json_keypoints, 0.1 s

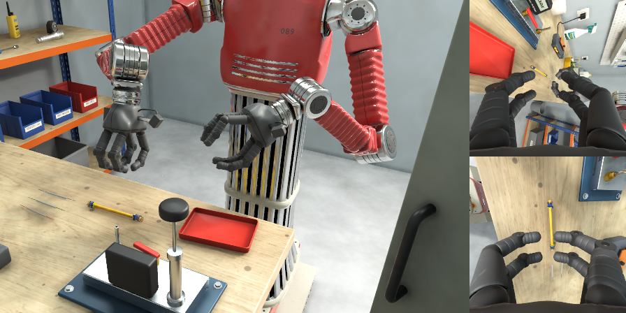R 638 -128 92, 29 6 -95, 96 0 29, 17, tips 18 -17 131, 18 17 130, -18 17 131, -18 -17 131. L 570 62 160, 64 -64 -42, 14 -44 88, 40, tips 18 28 146, 18 -28 146, -18 -28 146, -18 28 146. Camera 1240 379 537, -82 -33 -46, -40 92 5
{"right": {"points": [602.6, -135.1, 206.4, 620.0, -128.2, 86.4, 655.7, -128.2, 97.4], "thumb": [18.4, -16.7, 130.6], "index": [18.4, 16.6, 130.1], "middle": [-18.4, 16.6, 130.5], "ring": [-18.4, -16.6, 130.6]}, "left": {"points": [493.0, 139.2, 211.3, 574.1, 49.0, 186.9, 565.6, 75.7, 133.7], "thumb": [18.4, 28.3, 146.4], "index": [18.4, -27.9, 146.4], "middle": [-18.4, -28.0, 146.5], "ring": [-18.4, 27.9, 145.9]}}

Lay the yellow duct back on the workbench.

{"done": true}
